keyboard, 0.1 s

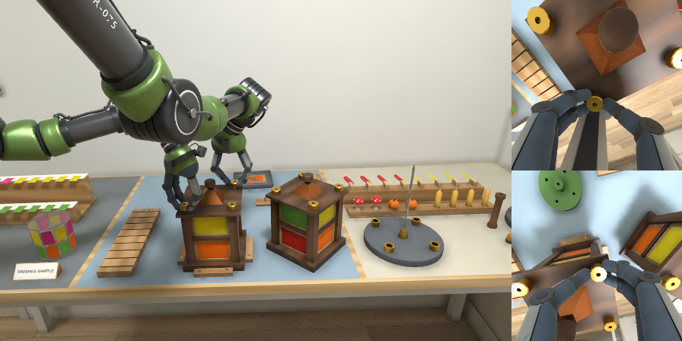R -76 431 871, 5 100 -1, 99 -5 -12, 15, tips 0 -16 144, 12 16 146, -12 16 146. L -188 432 754, -5 100 3, 79 6 -60, 15, tips 0 16 144, 12 -16 146, -12 -16 146. Base. Camera 624, -2 42 91, 100 4 0

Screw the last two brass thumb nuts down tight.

R> d1 w1 e12 x15 L> a1 e12 x15
